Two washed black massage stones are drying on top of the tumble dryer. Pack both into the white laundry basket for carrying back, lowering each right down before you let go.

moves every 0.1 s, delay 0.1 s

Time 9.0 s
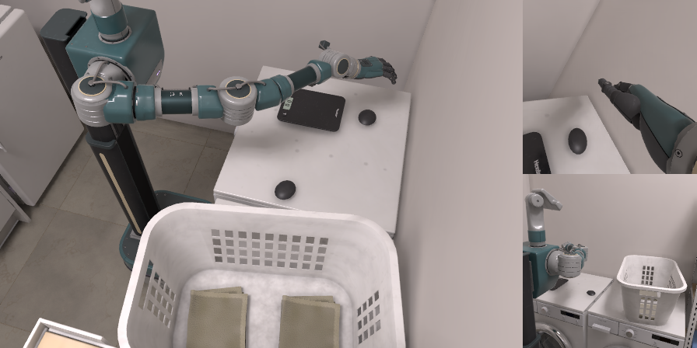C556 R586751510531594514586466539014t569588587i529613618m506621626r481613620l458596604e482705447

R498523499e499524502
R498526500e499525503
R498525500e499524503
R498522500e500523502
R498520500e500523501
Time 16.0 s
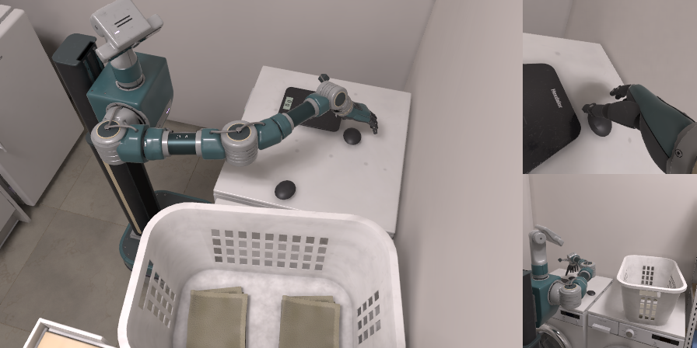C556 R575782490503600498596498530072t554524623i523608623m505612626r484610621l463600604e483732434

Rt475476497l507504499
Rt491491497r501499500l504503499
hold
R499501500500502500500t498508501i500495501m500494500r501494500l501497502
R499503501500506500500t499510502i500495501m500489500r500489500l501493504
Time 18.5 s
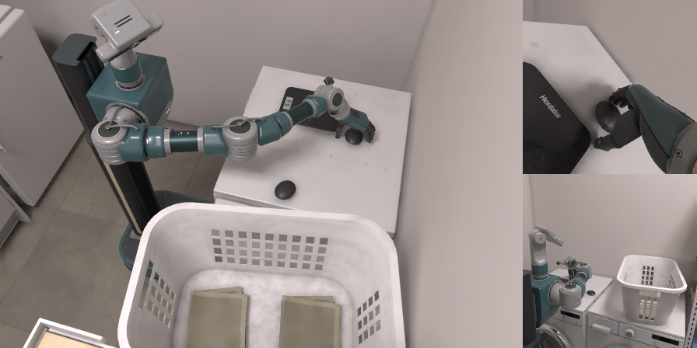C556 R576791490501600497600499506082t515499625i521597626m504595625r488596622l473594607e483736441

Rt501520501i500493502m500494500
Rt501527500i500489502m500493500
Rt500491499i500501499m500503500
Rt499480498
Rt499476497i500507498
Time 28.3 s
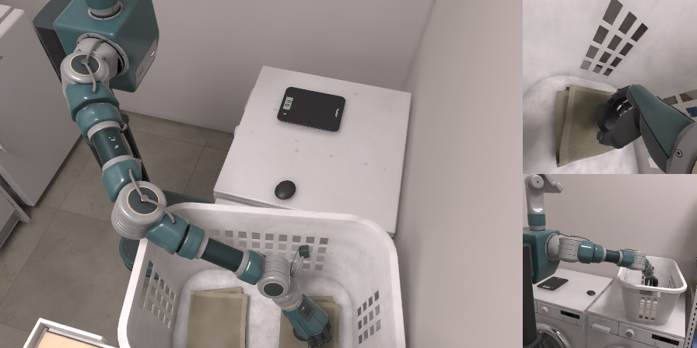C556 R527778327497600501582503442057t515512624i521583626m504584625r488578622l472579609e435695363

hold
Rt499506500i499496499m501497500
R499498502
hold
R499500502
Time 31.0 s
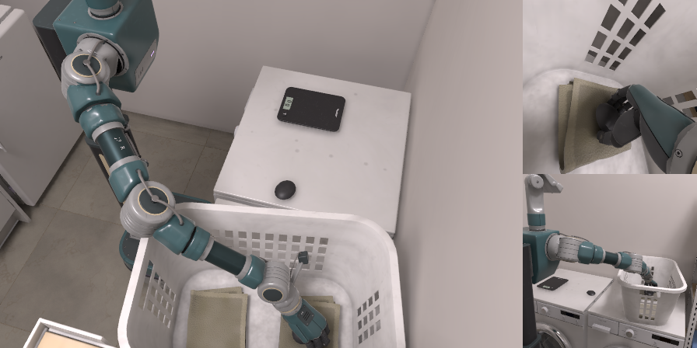C556 R528786327497600501582502442055t515512624i521581625m504582625r487576622l472578609e438700366

R498497502t500498501i500504501m500504501r500507500l501505500
R498495503t500489500i500511500m500511500r500513500l500514499
R498494503t500486500i500514500m500513500r500517500l500515498
R499494502t500488499m500511499r500514500
R499492502m500505500l500506498
R499480503
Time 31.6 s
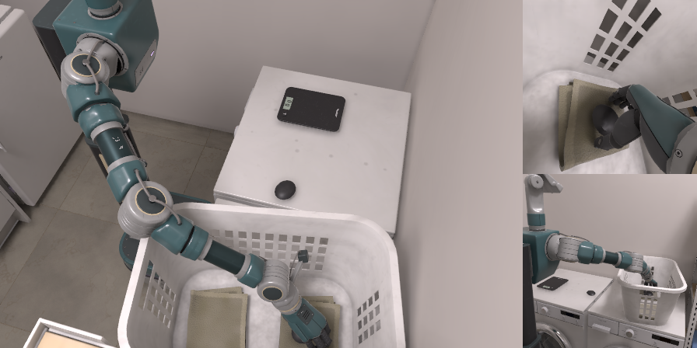C556 R527784327497600501582503442080t515499625i521595626m504595625r487594622l472594608e437699365

R499468505
R498455508
R498449512
R498445516500499500500
R498446519
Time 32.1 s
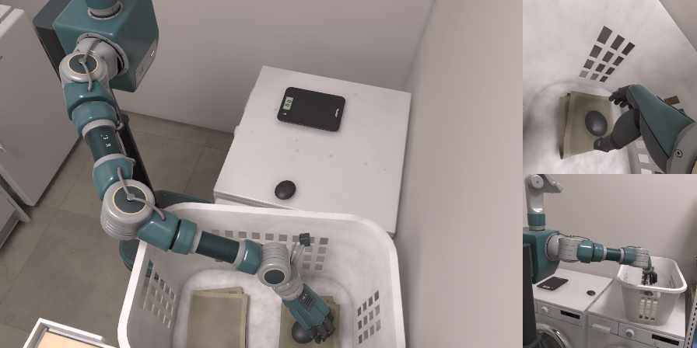C556 R527765330498600500582502442084t515497624i521596626m504597626r487597622l472596607e431690360

R497448522
R497449524
R497450527
R497451529
R497452531
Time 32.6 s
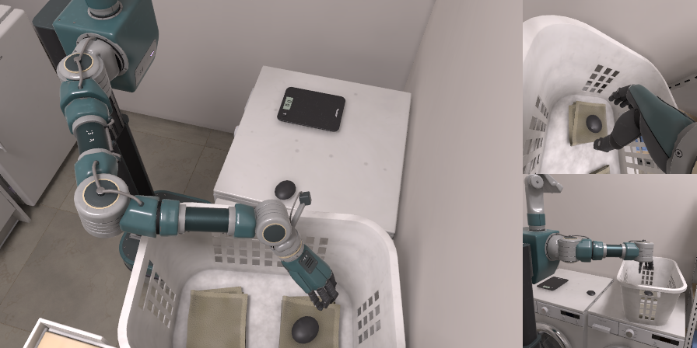C556 R526738342498600500582502443084t515497624i521596626m504597626r487597622l472596607e424679356

R497453532
R497455534500499500500
R497458537499499500500e505484502
R497463541e506483503
R497471545499499501500
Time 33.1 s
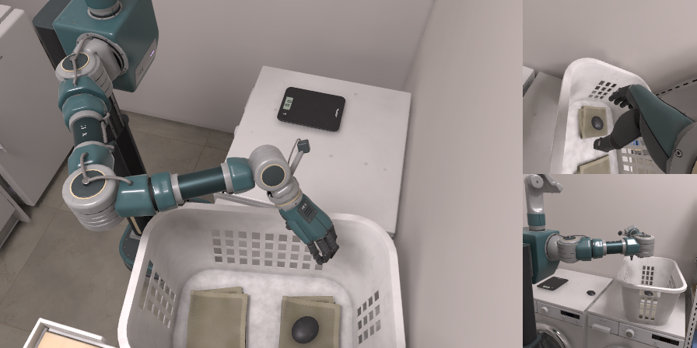C556 R525715359498600499583501444084t515497624i521596626m504597626r487597622l472596607e423672356

R496484549499498501500
R496495553499497500500
R495504555
R494511556499498500500
R494516554499498500500
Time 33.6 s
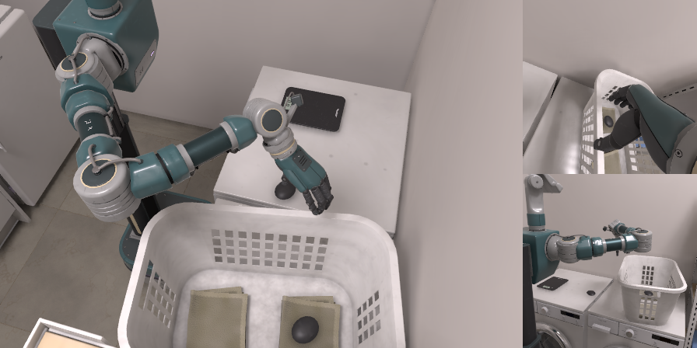C556 R523710382498600498584500446084t515497624i521596626m504597626r487597622l472596607e429667358

R494519553499497500500
R494522552
R494525551499498501500
R494530548499498501500
R495534544499498500500e525511515
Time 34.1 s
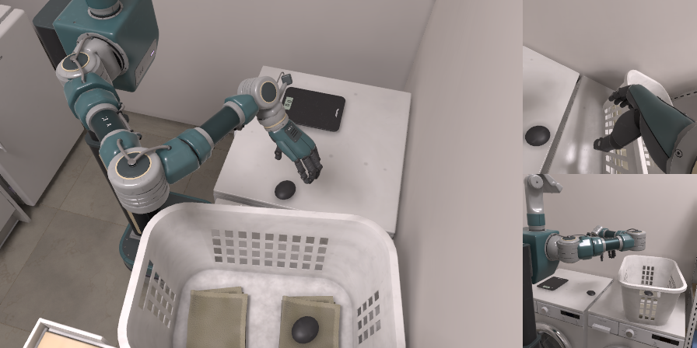C556 R520722411498600495586500449084t515497624i521596626m504597626r487597622l472596607e441670364

R495539539499498500500
R495543534
R496547529500499500500
R497550524500499499500
R497551519
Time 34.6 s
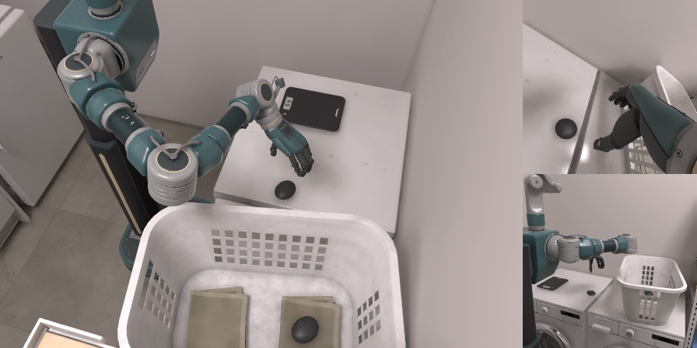C556 R518742428498600494587499451084t515497624i521596626m504597626r487597622l472596607e454679373

R497553515500499500500
R497553512
R498552509
R499546506
R499538504
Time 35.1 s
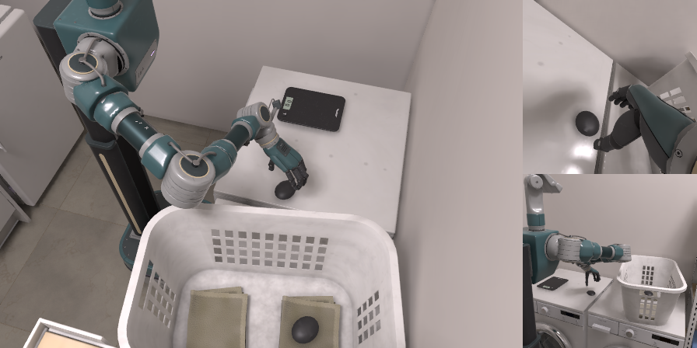C556 R517772435498600494588499452084t515497624i521596626m504597626r487597622l472596607e459694380

R499526502
R499516501
R499507501
R499502501
hold
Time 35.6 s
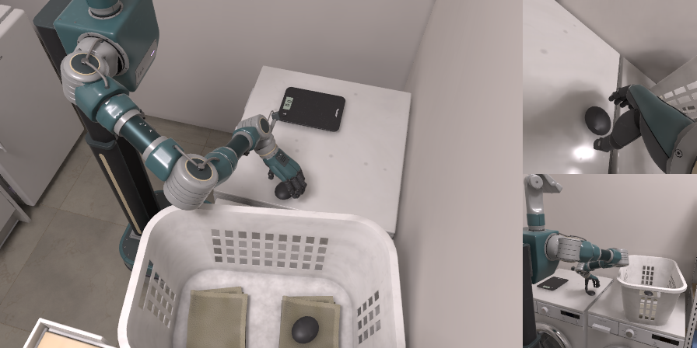C556 R517782435498600494588499453084t515497624i521596626m504596626r487597622l472596607e459701383

hold
R499501501499499500500t500501500i500499500m500499500r500499500
R500503501499498499500
R500505502500497499500
R500505502500497500500
R500505502500497500500
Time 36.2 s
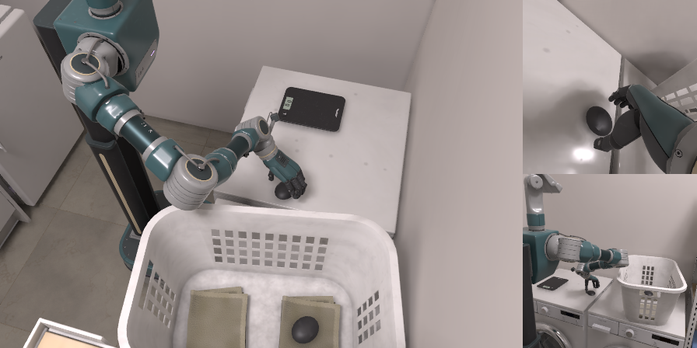C556 R518784435499600494589498455082t515498624i521595626m504596626r487596622l472596607e459702383

R500505502500497500500
R500506502500497500500
R500506501
R499505501
R499505501
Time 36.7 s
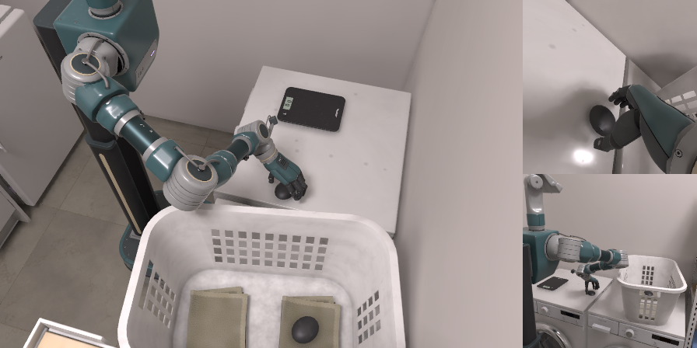C556 R518787436499600494591498459082t515498624i521595626m504596626r487596622l472596607e459703384

R499505501
R500506501
R499506502
R499506502
R499505501
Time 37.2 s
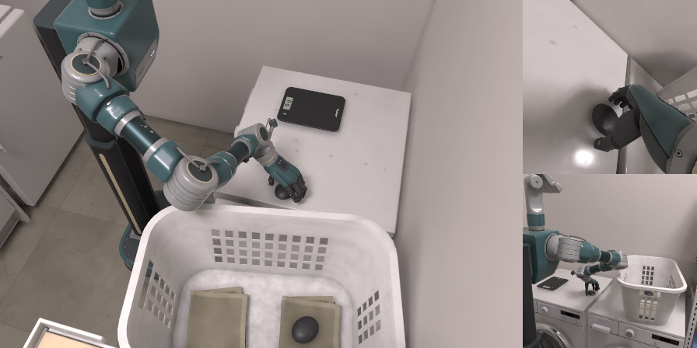C556 R518790436499600494591498459082t515498624i521595626m504596626r487596622l472596607e459705385

R500504501
R499503501
R499503501
R499504501
R499499501m501500500
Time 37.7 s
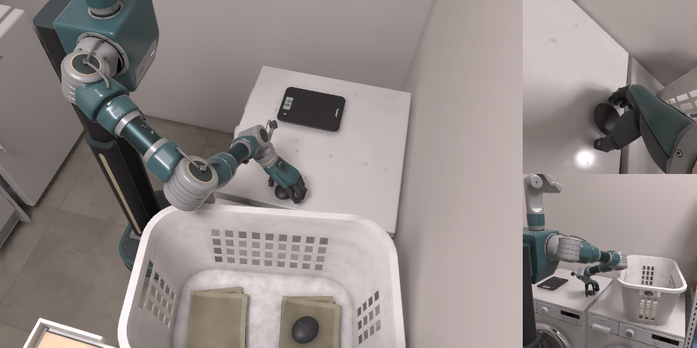C556 R518792436499600494591498459083t515498624i521595626m504595625r487596622l472596607e459706385

hold
hold
R499500501
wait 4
Rm499500500
hold
hold
Rt500507500i500495500m500495500r500495500l500495502
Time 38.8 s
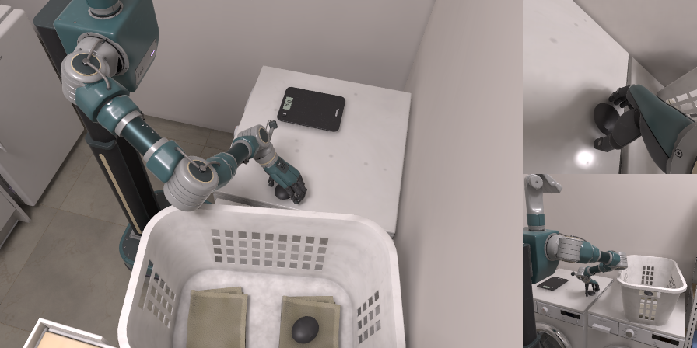C556 R518792436499600494591498459082t515498624i521595626m504595625r487596622l472596607e459706385

Rt500512500i500490500m500489500r500489500l500489502
Rt500513500i500489500m500488500r500489500l500488502
Rt500513500i500489500m500488500r500489500l500494500
Rt500503500i500499500m500499500r500495500l500499500
Rt500506500i500498500m501500500r500496500l500498500
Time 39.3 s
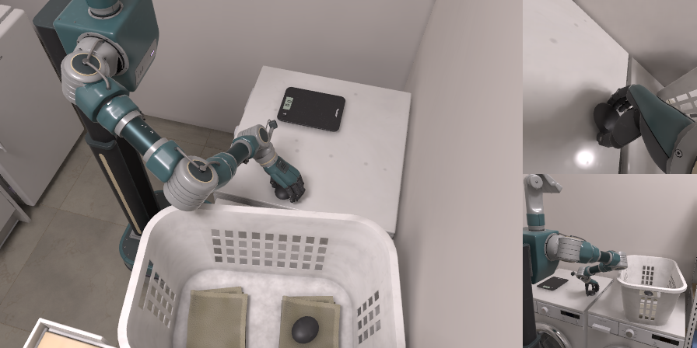C556 R518791436499600494591498459058t515510624i521583626m504582626r487582622l472584609e459705385

Rt500507500
Rt500508500i500497500m500498500r500497500l500497500
Ri500496500m500497500
Rt501507500
Rr500499500l500499500
R499498501i500496500
R499493501
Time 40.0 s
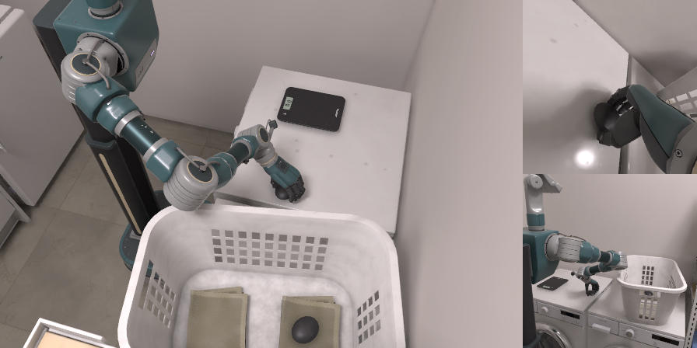C556 R518791436499600494591499459057t515511624i521583626m504583626r487578622l472580609e459705385

R499483501499500499500
R500471501
R499460500500501500500
R499450498
R498446497500501500500
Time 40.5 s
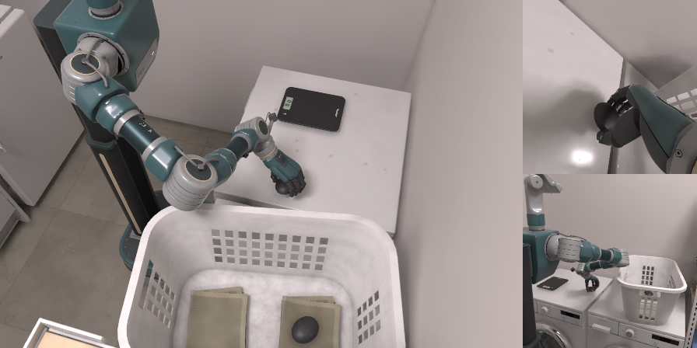C556 R518781435499600493591498459057t515511625i521583626m504583626r487578622l472580609e459700382

R498444495500502500500
R497444493500503501500
R496444491500504501500
R494446488500504501500
R493447484500505500500
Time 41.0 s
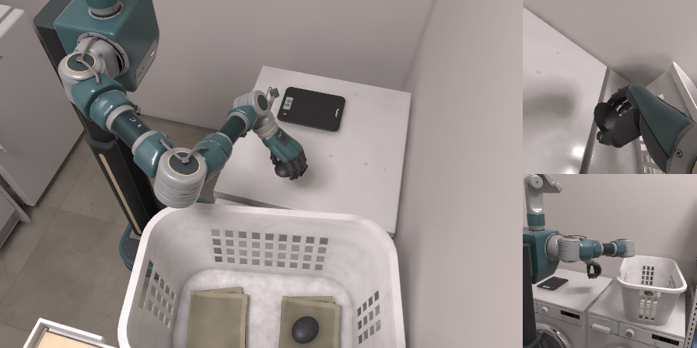C556 R517752432499600494589498455057t515512625i521583626m504583626r487578622l472580609e456685375

R492449480500507500500
R491451476500509501500
R489455471500511501500
R487459467500512501500
R485466461500513502500
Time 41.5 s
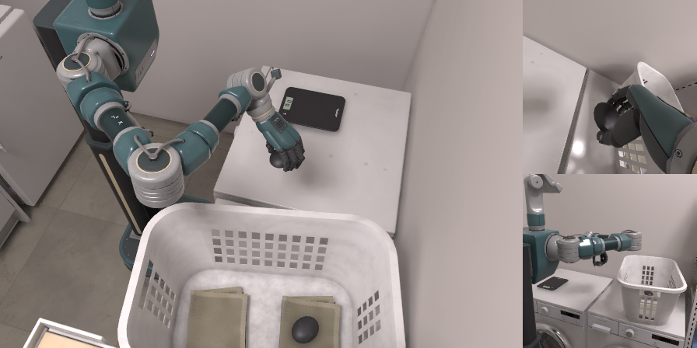C556 R513729422498600495583499445057t515511625i521583626m504583626r487578622l472580609e447672368

R483472457500515502500
R482479453500516501500
R481486451500517501500
R480490450501518501500
R481492450501518501500
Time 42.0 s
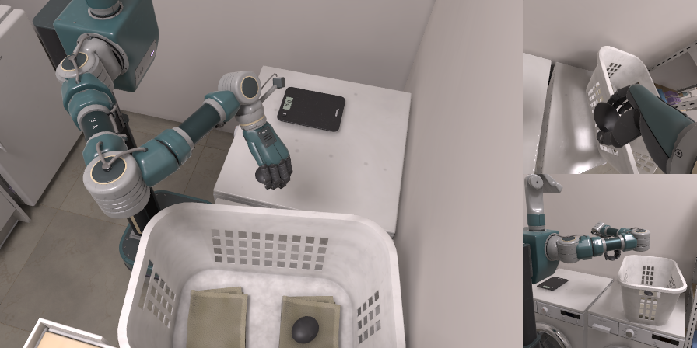C556 R503714396494600497564502423057t515512625i521583626m504583626r487578622l472580609e431668359

R480494450500518501500t499507499m500496499
R480497451500518501500
R480500452500518501500e471502493
R479504453501518501500e474503495
R480511457500517501500e475506495
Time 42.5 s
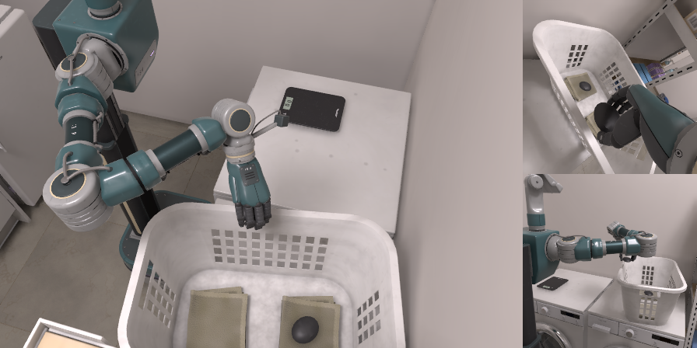C556 R493712370492600501536504407056t515512624i521583626m504583625r487578622l472580609e415669354

R481521463500516500500e481508497
R483530470500516500500
R484538474500517501500
R485543478499518501500
R486545480499518501500
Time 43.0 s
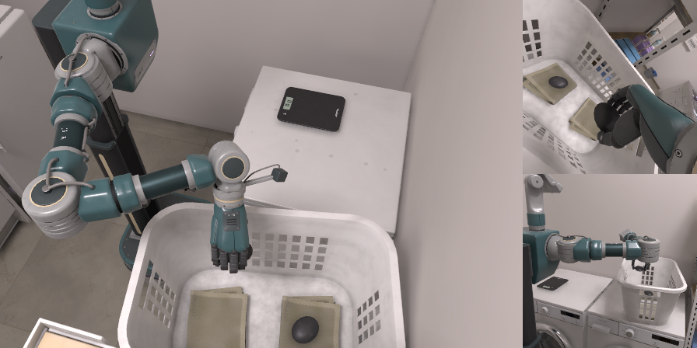C556 R484725351492600506506506400056t515512624i521583626m504583625r487578622l472580609e406673352

R487545482499518501500
R488546484500518501500
R489547486500518501500
R490547486500518501500
R490547486499518501500
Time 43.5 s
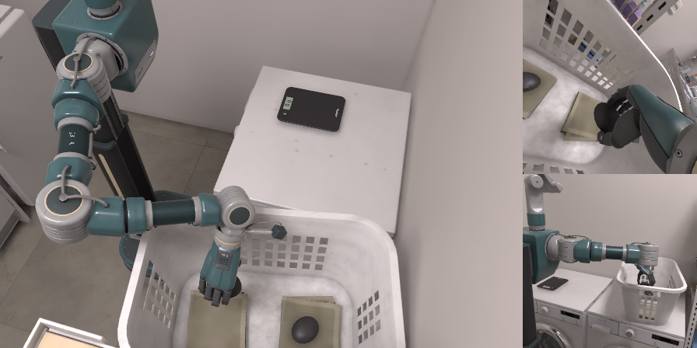C556 R478747342492599508476506403056t515512624i521583626m504583625r487578622l472580609e408679353

R490549487499517500500t501507500m500497500e518515504
R490547489500515500500e516514504
R492540491500512500500
R495530495500508500500
R497519498500504500500
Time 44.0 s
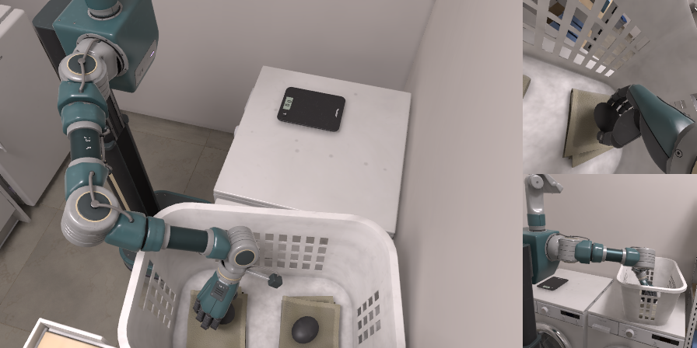C556 R474774334494599510447505415056t515512624i521583626m504583626r487578622l472580609e416687355

R498509500
R499502502
hold
hold
R500499501
